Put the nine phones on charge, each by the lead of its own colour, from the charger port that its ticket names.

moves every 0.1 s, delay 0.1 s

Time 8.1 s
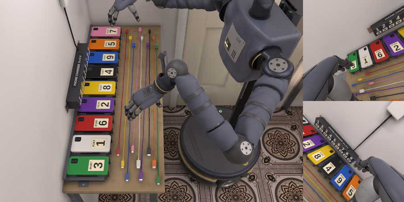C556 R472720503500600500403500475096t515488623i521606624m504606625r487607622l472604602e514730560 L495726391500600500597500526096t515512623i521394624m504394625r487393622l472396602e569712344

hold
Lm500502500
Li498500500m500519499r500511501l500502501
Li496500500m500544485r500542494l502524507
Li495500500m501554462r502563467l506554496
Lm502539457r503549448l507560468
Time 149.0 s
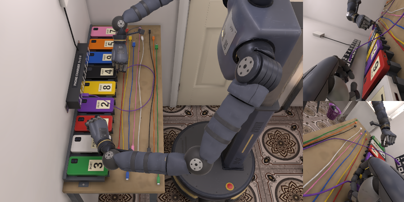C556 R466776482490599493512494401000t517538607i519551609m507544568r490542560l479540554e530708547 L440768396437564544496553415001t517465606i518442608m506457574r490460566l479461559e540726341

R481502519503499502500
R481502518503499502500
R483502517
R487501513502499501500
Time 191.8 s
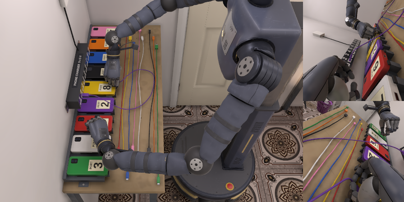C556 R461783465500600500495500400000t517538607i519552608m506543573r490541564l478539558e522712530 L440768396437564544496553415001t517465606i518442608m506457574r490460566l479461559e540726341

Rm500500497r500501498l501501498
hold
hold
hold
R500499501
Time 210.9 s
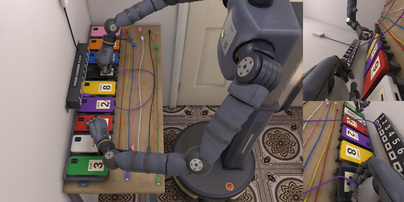C556 R449779483500600501460501408000t517536607i519556607m507545563r490543556l478542551e524710538 L440768396437564544496553415001t517465606i518442608m506457574r490460566l479461559e540726341

R502490499
R501492498
R501496499
hold
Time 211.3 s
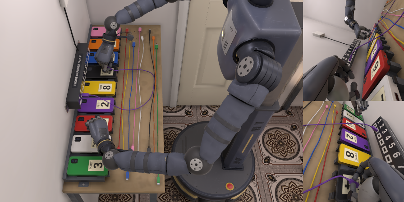C556 R449775482500600501460500408000t517536607i519555607m507545563r490543556l478542551e524707540 L440768396437564544496553415001t517465606i518442608m506457574r490460566l479461559e540726341

hold
hold
R501498500500497500500
R502495501500493500500
R502491502499488500500
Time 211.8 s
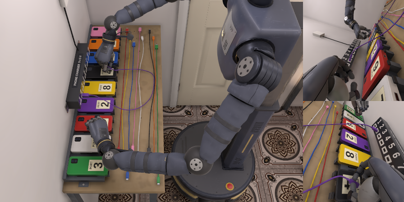C556 R450775482500600501462501408000t517536607i519556607m507545563r490543556l478542551e524707540 L440768396437564544496553415001t517465606i518442608m506457574r490460566l479461559e540726341

R503489503499484500500
R503488503500483500500
R504488502500482500500
R504488502500482500500
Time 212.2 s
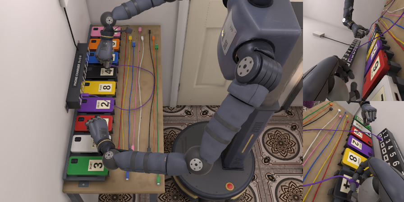C556 R451771483500600500483500402000t517536607i519556607m507545563r490543556l478542551e522705539 L440768396437564544496553415001t517465606i518442608m506457574r490460566l479461559e540726341

R504488503500482499500
R504487503500482499500
R504488503500482500500
R504488504501482500500i504483488
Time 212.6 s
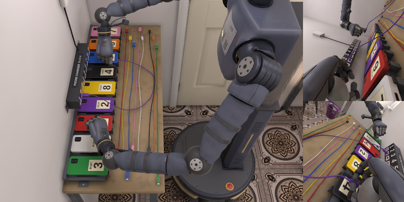C556 R453765485500600500510500401000t518536607i519556607m507545563r490543556l478542551e518703535 L440768396437564544496553415001t517465606i518442608m506457574r490460566l479461559e540726341

R504489503501483500500
R502491502500487500500
R502494501500491499500
hold
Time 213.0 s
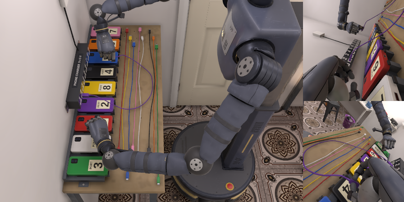C556 R454761486500600500534500406000t517536607i519556607m507545563r490543556l478542551e515700532 L440768396437564544496553415001t517465606i518442608m506457574r490460566l479461559e540726341

hold
R501500501500500500500
hold
hold
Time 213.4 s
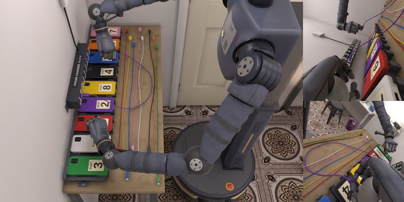C556 R454760486500600500538500407000t517536607i519556607m507545563r490543556l478542551e514699531 L440768396437564544496553415001t517465606i518442608m506457574r490460566l479461559e540726341

R502497500503500499500
R504492501506499498500e496490502
R507486502509497496500
R509482502512497495500
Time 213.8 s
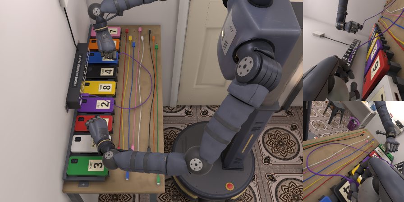C556 R455758486502600504539503408000t517536607i519556607m507545563r490543556l478542551e514697531 L440768396437564544496553415001t517465606i518442608m506457574r490460566l479461559e540726341

R511481501514497494500
R512481502515496494500t504522483i504483489
R511480502515496494500
R511480502514497494500
